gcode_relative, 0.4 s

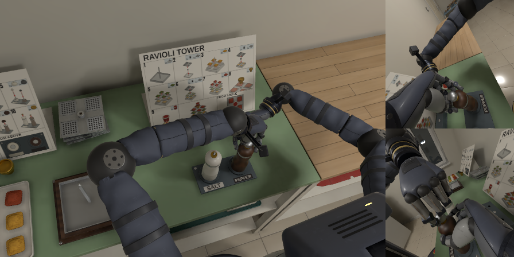R 453 -119 142, -79 41 -45, 46 89 0, 31, tips 15 15 124, 15 76 126, 6 45 62, -10 43 56, -22 42 51. L 448 -117 184, -1 0 -100, -30 95 1, 4, tips 4 -34 124, 26 -60 126, 7 -44 69, -10 -42 62, -22 -40 56. Base. Camera 98 266 1015, 46 -24 -85, -35 -93 7

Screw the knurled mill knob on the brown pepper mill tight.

T1 G91 G1 X0.0 Y0.0 Z0.0 A0.0 B0.0 C0.0 S15.7
T2 G91 G1 X0.0 Y0.0 Z0.0 A0.0 B0.0 C0.0 S4.6
T2 M100 (thumb) -11.6 14.9 3.0
T2 M100 (index) 8.0 -14.4 3.4
